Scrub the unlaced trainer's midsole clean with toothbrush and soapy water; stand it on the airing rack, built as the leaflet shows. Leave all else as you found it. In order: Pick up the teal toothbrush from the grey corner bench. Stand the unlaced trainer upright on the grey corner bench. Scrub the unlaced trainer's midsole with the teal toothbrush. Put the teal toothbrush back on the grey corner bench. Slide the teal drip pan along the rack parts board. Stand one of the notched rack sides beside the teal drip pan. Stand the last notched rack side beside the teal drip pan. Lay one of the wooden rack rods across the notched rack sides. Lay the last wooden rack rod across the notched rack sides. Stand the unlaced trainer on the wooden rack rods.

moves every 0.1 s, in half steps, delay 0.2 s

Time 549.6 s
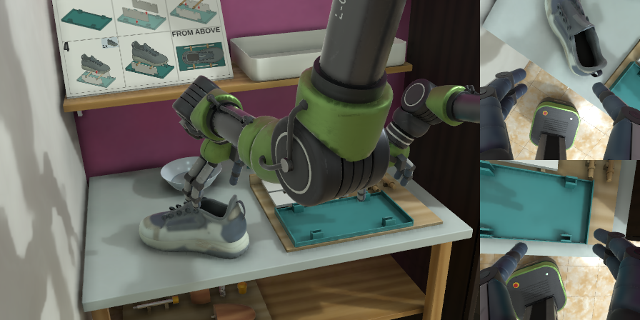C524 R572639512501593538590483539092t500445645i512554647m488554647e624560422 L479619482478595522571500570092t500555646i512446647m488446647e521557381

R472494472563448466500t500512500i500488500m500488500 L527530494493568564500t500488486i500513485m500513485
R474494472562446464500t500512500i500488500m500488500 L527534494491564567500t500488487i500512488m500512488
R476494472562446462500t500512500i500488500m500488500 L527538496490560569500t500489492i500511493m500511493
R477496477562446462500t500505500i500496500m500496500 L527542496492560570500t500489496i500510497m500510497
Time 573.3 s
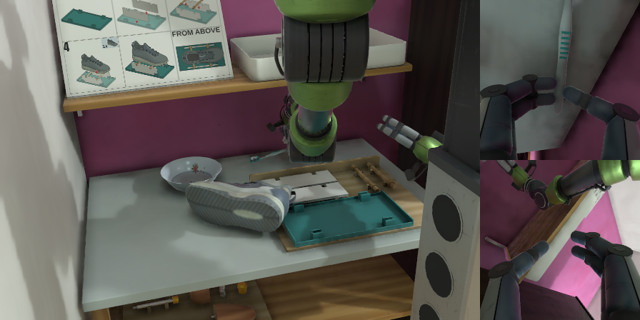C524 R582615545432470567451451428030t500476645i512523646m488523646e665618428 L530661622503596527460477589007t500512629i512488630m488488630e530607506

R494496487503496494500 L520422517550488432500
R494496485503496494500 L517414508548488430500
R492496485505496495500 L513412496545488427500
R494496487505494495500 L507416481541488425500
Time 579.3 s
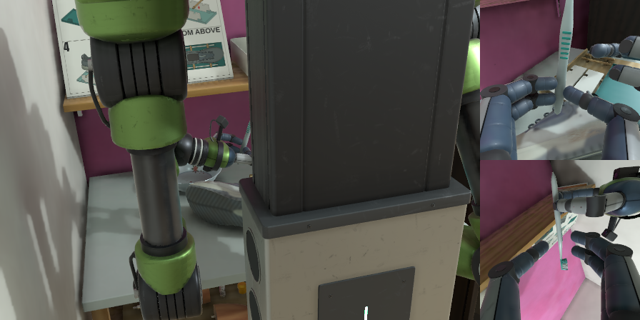C524 R509612525418475552453477415030t500476645i512523646m488523646e598621412 L494621533556526579576523438007t500512629i512488629m488488630e463633421

R465488517496510499500
R461488521496510499500
R461488521496508499500
R467488520
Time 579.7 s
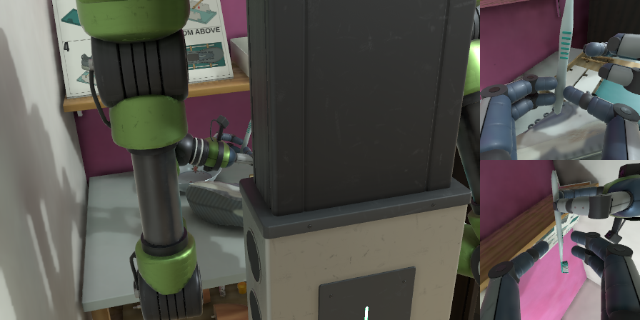C524 R506611527420475555450476417030t500476645i512523646m488523646e599622417 L494621533556526579576523438007t500512629i512488629m488488630e463633421

R473490516
R480492513
hold
hold
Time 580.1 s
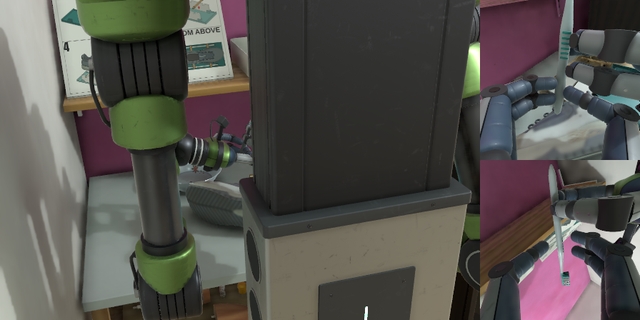C524 R501610531422476558448475419030t500476645i512523646m488523646e596625424 L494621533556527578576523438007t500512629i512488629m488488630e463633421

R498498500
hold
hold
hold
Rt500505500i500496500m500496500
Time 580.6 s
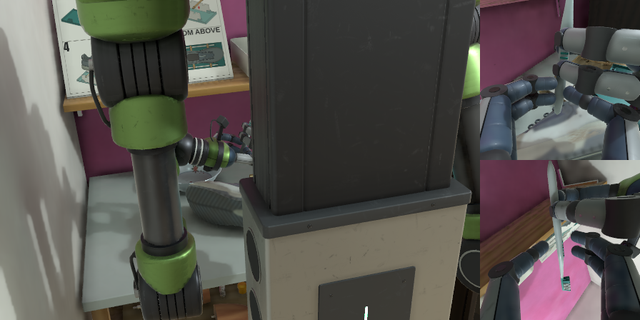C524 R499609532422476558447475419030t500476645i512523646m488523646e595626426 L494621533556526578576523438007t500512629i512488629m488488630e463633421

hold
Rt500505500i500496500m500496500
Rt500505500i500496500m500496500
Rt500505500i500496500m500496500
Rt500505500i500496500m500496500
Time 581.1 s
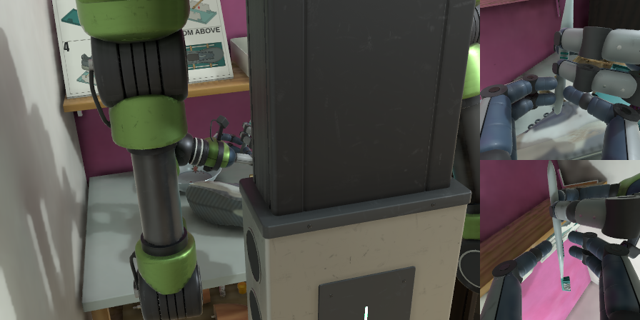C524 R499609532422476558447475419021t500481645i512519646m488519646e595626426 L494621533556526578576523438007t500512629i512488629m488488630e463633421

Rt500505500i500496500m500496500
Rt500505500i500496500m500496500
Rt500505500i500496500m500496500
Rt500500499i500496500m500496500
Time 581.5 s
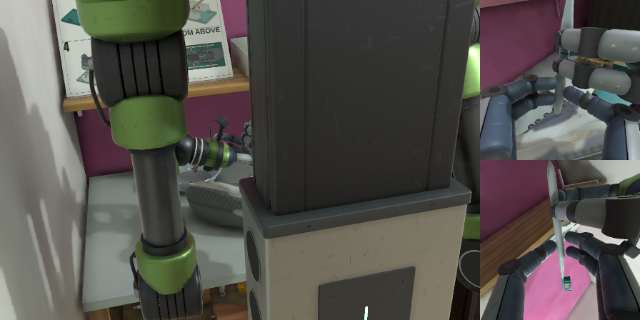C524 R499609532422476558447475419010t500487646i512514646m488514646e595626426 L494621533556526578576523438007t500512629i512488629m488488630e463633421

Rt500499500i500499500m500501500
Rt500509496i500495498m500495498
Rt500518492i500490495m500489495
Rt500523488i500485493m500484493
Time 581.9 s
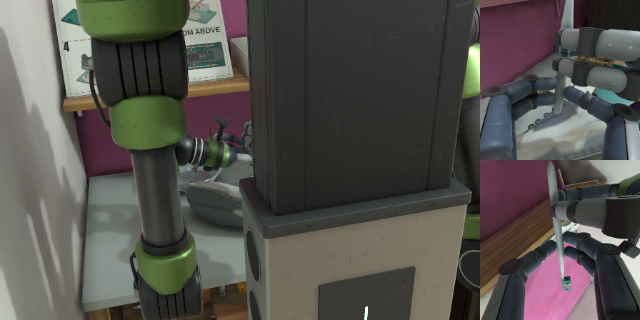C524 R499609532422476558447475419008t500487646i512512647m488513647e595626426 L494621533556526578576523438007t500512629i512488629m488488630e463633421

Rt500521489i500485493m500483493
hold
hold
Lt500498499i500502499m500503498
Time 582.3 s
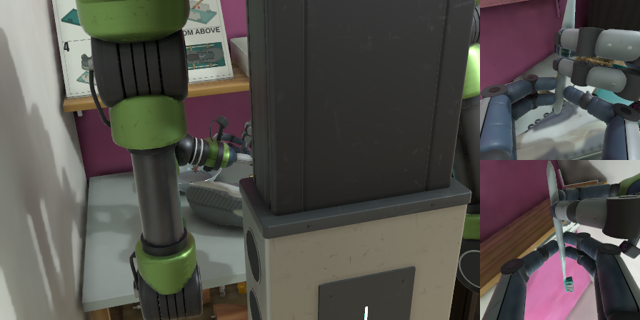C524 R499609532422476558447475419004t500491644i512511646m488512646e595626426 L494621533556526578575523438007t500512629i512488629m488488630e463633421

Lt500499500i500501500m500501500
L500498498t500501500i500498500m500498500
Lt500503500i500497500m500497500
Lt500504500i500496500m500496500
Lt500509500i500492500m500492500
Lt500516500i500484500m500485500
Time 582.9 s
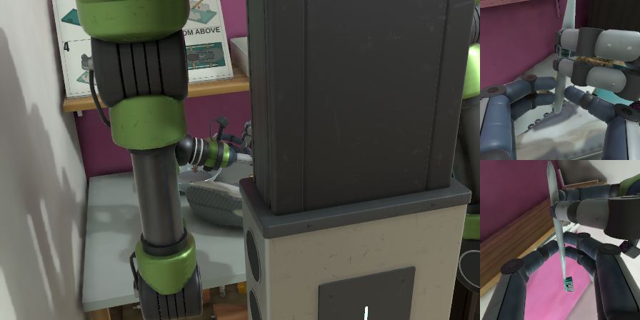C524 R499609532422476558447475419004t500491644i512511646m488512646e595626426 L494620533556526578576523438011t500514629i512487630m488486630e463633421

Lt500522509i500478511m500478510
Lt500521515i500475517m500476516
Lt500526514i500474514m500475514
Lt500523507i500479506m500479506
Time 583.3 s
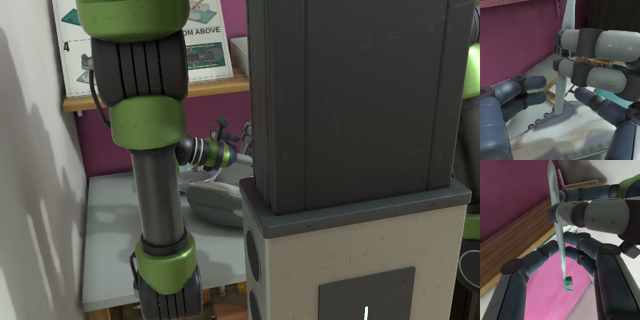C524 R499609532422476558447475419004t500491644i512512646m488512646e595626426 L494620533556526578576523438042t500530632i512471633m488472633e463633421

Rt500519490i500484493m500483492 Lt500516502i500485501m500485501
Lt500510500i500490500m500489500
hold
hold
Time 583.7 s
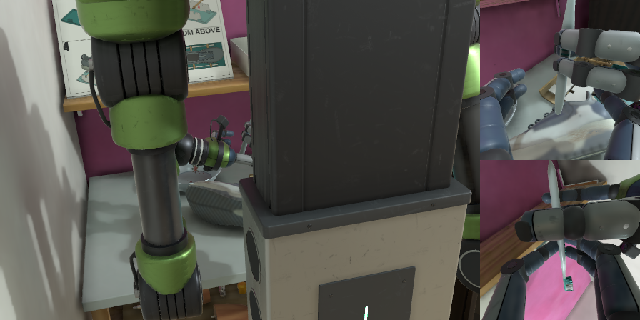C524 R499609532422476558447475419004t500491644i512511646m488512646e595626426 L494620533556526578576523438098t500559645i512443647m488444646e463633421

hold
L498500498
L499498496
L495498491
L492494487
L485492478
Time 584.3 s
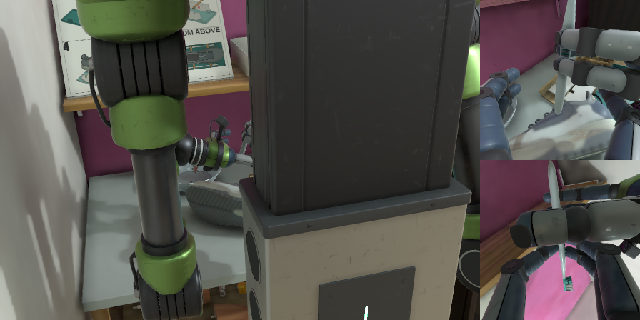C524 R499609532422476558447475419004t500491644i512511646m488512646e595626426 L494621533556527578576523438109t500563645i512438647m488437646e463633421

L478488467
R504498499497500504500 L471488460496498499500
R508498499494500511500 L467492459490494499500
R516496502484498528500 L465496463474486496500
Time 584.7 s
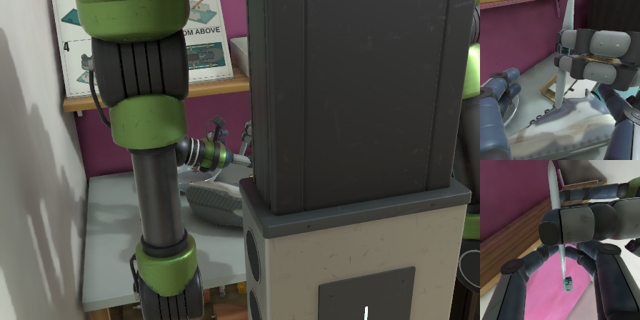C524 R499609532422476558447475419004t500491644i512511646m488512646e595626426 L492619530556526578576523438109t500563645i512438647m488437646e464633419

R523496505469498550500 L462502468454476496500
R531496508456496569500 L461510478438464495500
R535494513450498580500 L463516489430456494500
R532496515448498584500 L465524501430450496500
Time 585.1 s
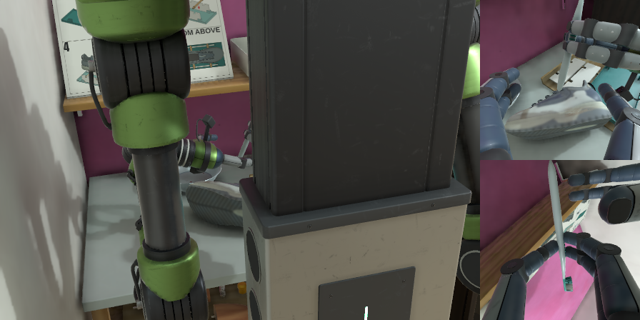C524 R501609532425471559452461421004t500491644i512511646m488512646e595626425 L486619524551536578580514441109t500563645i512438647m488437646e465633415

R524498514446496583500 L468530514431446500500
R517502510446494583500 L471530522435444503500
R509506509448492586500 L472528524437442503500
R503508510448494586500 L476526525441438504500
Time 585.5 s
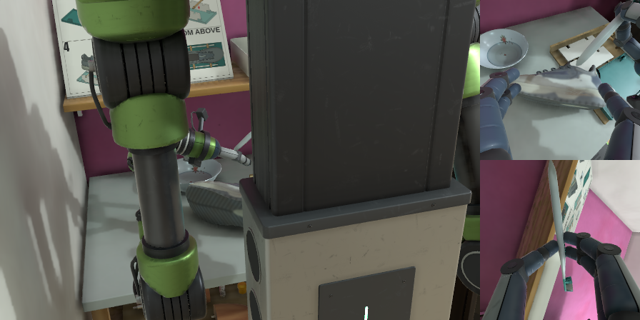C524 R507608535441458569481424438004t500491644i512511646m488512646e595626423 L480623523532565569593492464109t500563645i512438647m488437646e464633419

R497512510448494586500t500518491i500484492 L478524527443434502500
R492512511446498583500 L481524532445430502500
R490514511446500581500 L483522536447426501500
R490516513444502579500 L486524540450424499500
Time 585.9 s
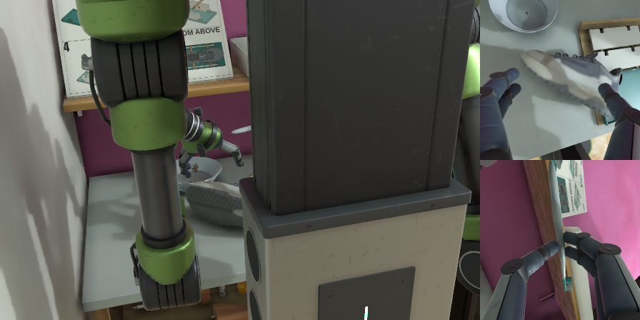C524 R508609537460457581525410465004t500491644i512511646m488512646e595626425 L475629527510586549599488502109t500564645i512438647m488437646e462633430

R488516514443502575500 L488524545452420497500
R486516516443504573500 L487526547454416498500
R486516516444506571500 L487526549458414500500
R486516516448508565500 L488524545464420501500
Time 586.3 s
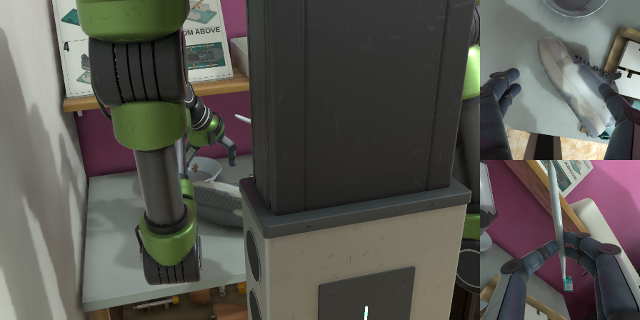C524 R507612540478471593565424492004t500491644i512511646m488512646e593628429 L471634533495598521588495546109t500564645i512438647m488437646e462631444

R488514512456508554500 L490522539469430502500
R491510509468506540500 L492514527480450501500
L496508514490472501500
hold
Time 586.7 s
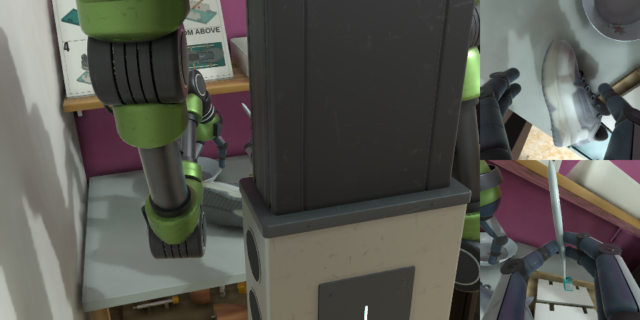C524 R505616544489495599589454507004t500491644i512511646m488512646e589629433 L469638541491599494558510581109t500564645i512438647m488437646e463627457

L500500498
hold
hold
L501508494504498501500t500495500i500504500m500505500
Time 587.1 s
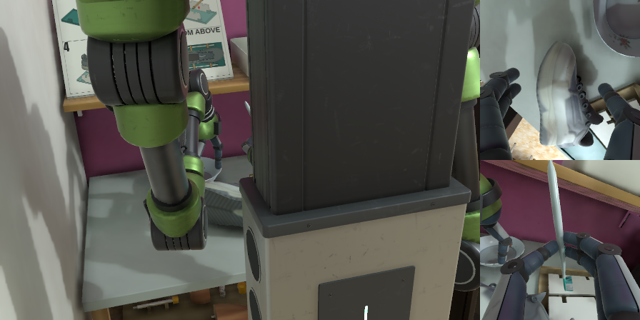C524 R504617544491502600593464509004t500491644i512511646m488512646e588630434 L469639543492599489548514587109t500564645i512438647m488437646e463626459

L502518488508496499500t500494500i500510500m500511500
L502530484510496499500t500494500i500505500m500506500
L503536482512496500500t500494500i500505500m500506500
L500540486t500497500i500502500m500502500
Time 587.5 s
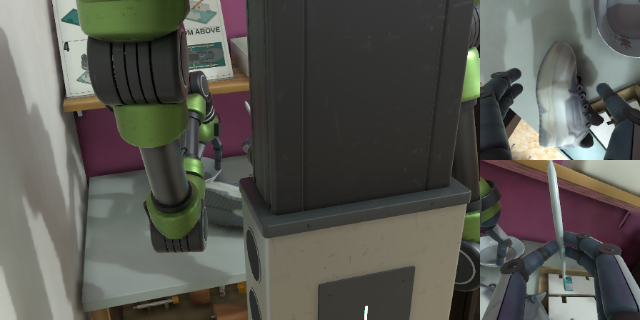C524 R504617544491502600593464509004t500491644i512511646m488512646e588630434 L469641542492599490547512588101t500560645i512442647m488442646e463627457

L499538492t500493501i500506501m500506501
L499530496t500497500i500501500m500502500
L498524498t500493500i500504500m500505500
Lt500501500i500500499m500499500
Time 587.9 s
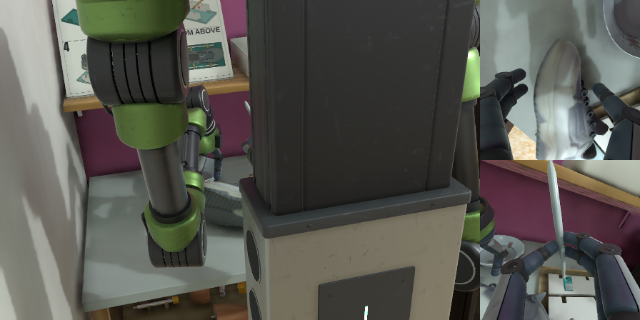C524 R504617544491502600593464509004t500491644i512511646m488512646e588630434 L469647540493600495545508589090t500554645i512447647m488448647e463629450

hold
L500500498i500499500
hold
hold
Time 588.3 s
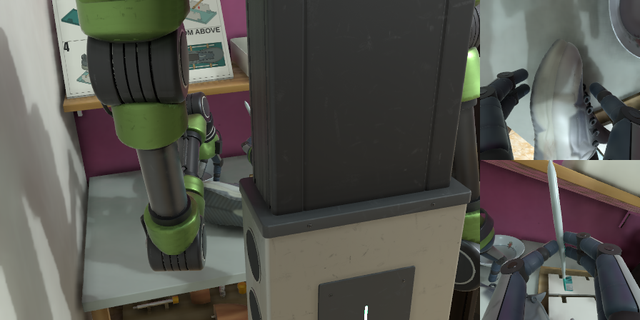C524 R504617544491502600593464509004t500491644i512511646m488512646e588630434 L469650540493600495545508589084t500551646i512449646m488450647e463630449

hold
Lt500496500i500505500m500504500
hold
Rt500518492m500482492 Lt500496500i500505500m500504500
Lt500495500i500505500m500504500
Lt500495499i500505498m500504499
Lt500495497i500505496m500505498
Lt500495494i500506493m500505495
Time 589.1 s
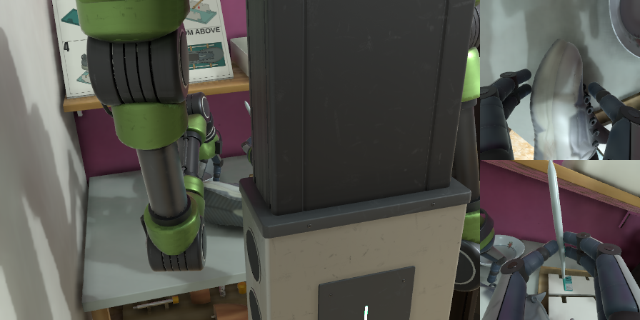C524 R504617544491502600593464509004t500490645i512511646m488511646e588630434 L469650540493600495545508589078t500548646i512454647m488453647e463630449

Lt500495493i500505493m500505493
Lt500495493i500504493m500505493
Lt500495493i500504493m500505493
Lt500495493i500504493m500502497
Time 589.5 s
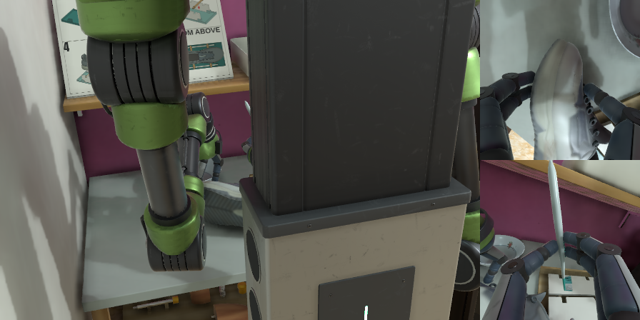C524 R504617544491502600593464509004t500490645i512511646m488511646e588630434 L469650540493600495545508589063t500541640i512462640m488460642e463630449

Lt500499498i500505495m500499502
Lt500494500i500504501m500506500
Lt500487499i500508501m500512498
Lt500481495i500513499m500516495
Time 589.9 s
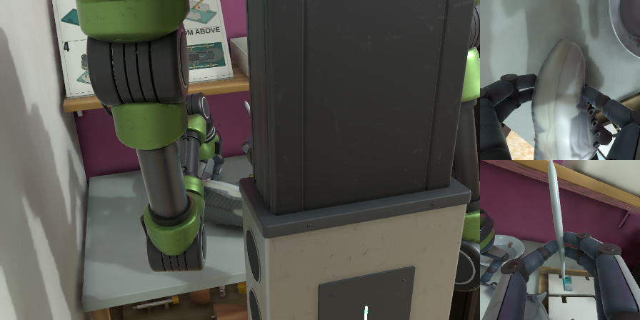C524 R504617544491502600593464509004t500490645i512511646m488511646e588630434 L469650540493600495545507589056t500537633i512465632m488462637e463630449

hold
Lt500483494i500513496m500515495
hold
hold
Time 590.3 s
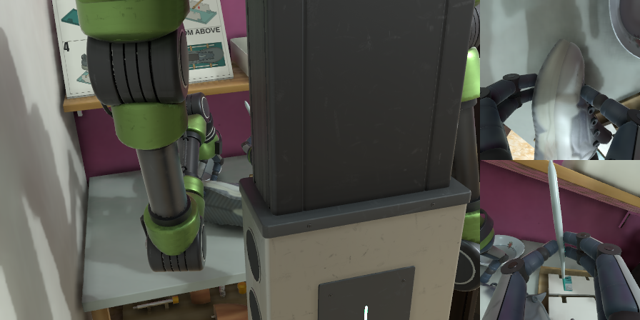C524 R504617544491502600593464509004t500490645i512511646m488511646e588630434 L469650540493600496545507589052t500534634i512467634m488464637e463630448

L501496496504500499500i500512497
L499494494506500497500
L497494490510500497500
L494492487513498496500
L492490485517498494500
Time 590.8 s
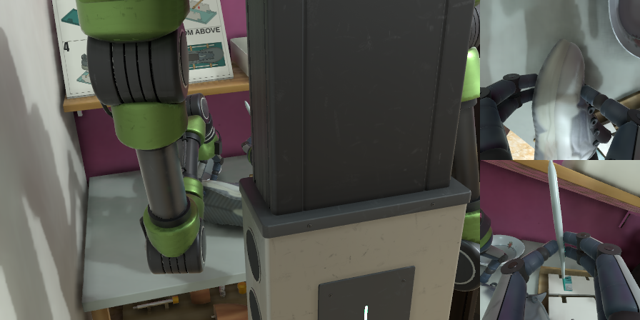C524 R504617544491502600593464509004t500490645i512511646m488511646e588630434 L469650540494600498545505589052t500535634i512467634m488464637e463630447

L489490480521498493500
L487486478527500492500
L484488473531500492500t500489495i500509496m500511495
L478492471536500489500t500486491i500516493m500516491
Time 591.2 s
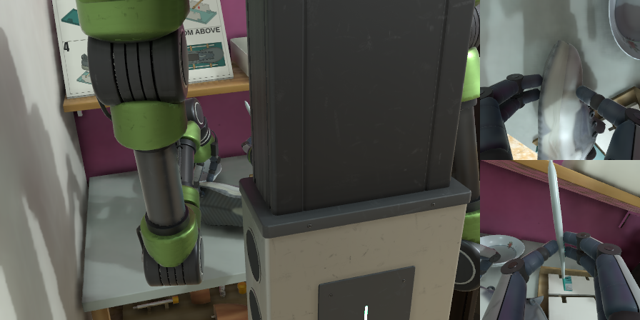C524 R504617544491502600593464509004t500490645i512511646m488511646e588630434 L467649538497600508544494589033t500524631i512474632m488473635e462631441

L472496470536500487500t500487492
L477498479528500488500t500490495i500511496m500511494
Lt500495499i500507499m500507498
Lt500497501i500505500m500505500
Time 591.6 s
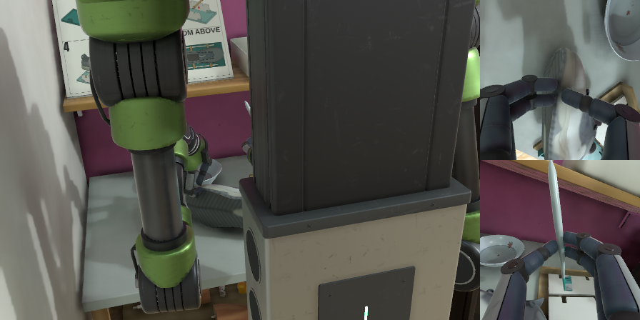C524 R504617544491502600593464509004t500490645i512511646m488511646e588630434 L464647533503596528543474586002t500508622i512490626m488488626e462633426

R500500500 Li500504501
L500500498t500499502i500502501m500502501
Lt500501503i500500502m500500502
L500498498t500502504i500499502m500498503
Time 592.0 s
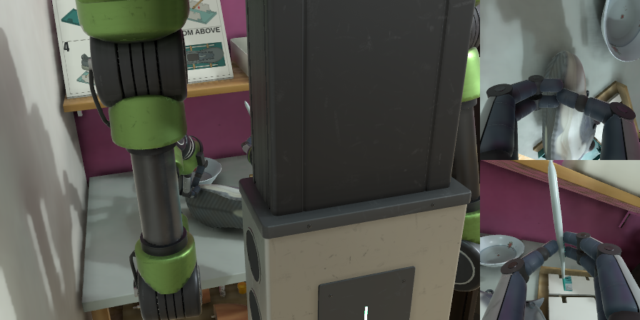C524 R504617544491502600593464509004t500490645i512511646m488511646e588630434 L463647533505595532543469585000t500505623i512495626m488494626e463633421

L502492500t500507508i500493507m500494505
L504482501t500528518i500472517m500472517
L509470505496500501500t500549519i500453517m500454518
L515460508490500503500t500550512i500453511m500453512
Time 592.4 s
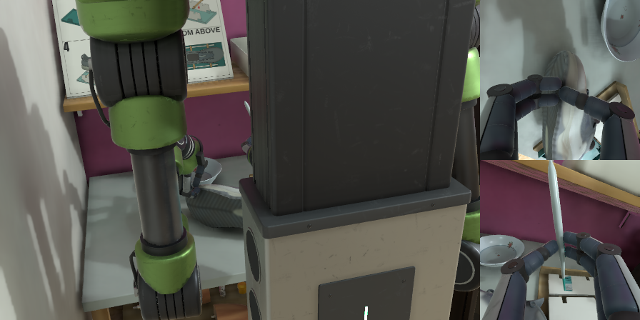C524 R504617544491502600593464509004t500490645i512511646m488511646e587630434 L463647533505595532543469585002t500509629i512491632m488490631e463633421

L524460519475500509500i500468502
L534468529460502515500m500485499
L536478531451502515500i500494499
L535486527453500516500
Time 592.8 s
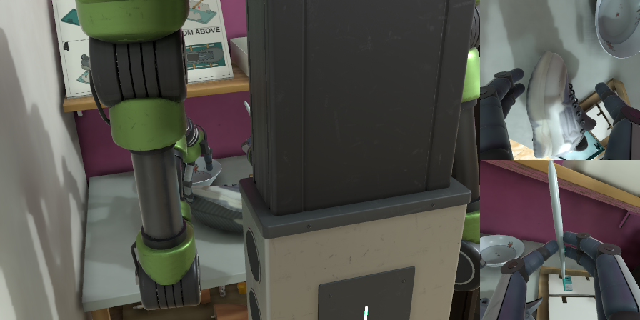C524 R504617544491502600593464509004t500490645i512511646m488511646e587630434 L465641535503597524544477587104t500562646i512441647m488440647e462633428

L524490517466500511500
hold
hold
hold
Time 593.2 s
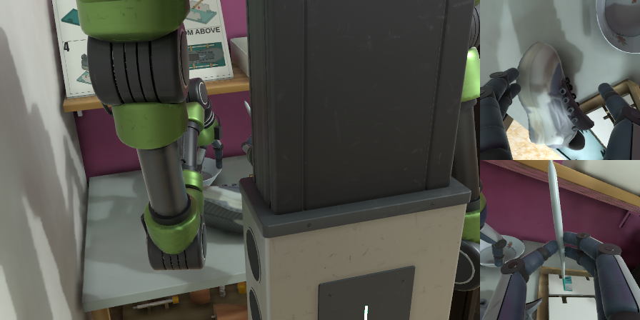C524 R504617544491502600593464509004t500490645i512511646m488511646e587630434 L470639539495600500545503589110t500564646i512437647m488437647e463630449

L500498498
hold
hold
hold
Lt500501500i500499500m500499500
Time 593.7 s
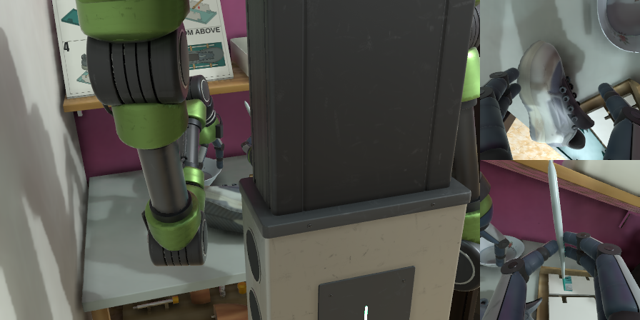C524 R504617544491502600593464509004t500490645i512511646m488511646e588630434 L470639539494600498545504589110t500564646i512437647m488437646e463629452

Lt500504500i500496500m500496500
Lt500508500i500492500m500492500
Lt500508500i500492500m500492500
Lt500507500i500493500m500493500
hold
Lm500499500
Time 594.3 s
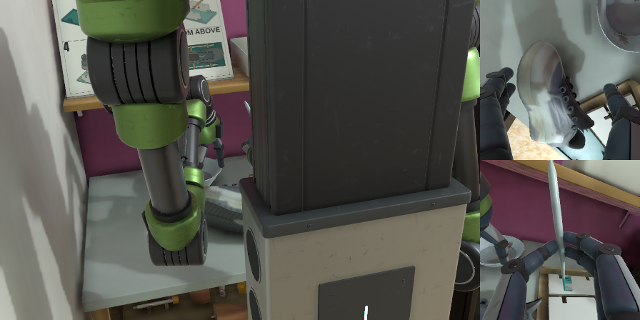C524 R504617544491502600593464509004t500490645i512511646m488511646e588630434 L470639539494600498545504589126t500574646i512427647m488427646e463629451

hold
Lt500498500i500502500m500502500
L499498490504498499500t500490500i500510500m500510500
L497498477510496497500t500488500i500512500m500512500
L493496461521492497500t500489500i500511500m500512500
L489496446529490498500t500491500i500509500m500504500
L488504444529490498500t500497500i500504500m500505500
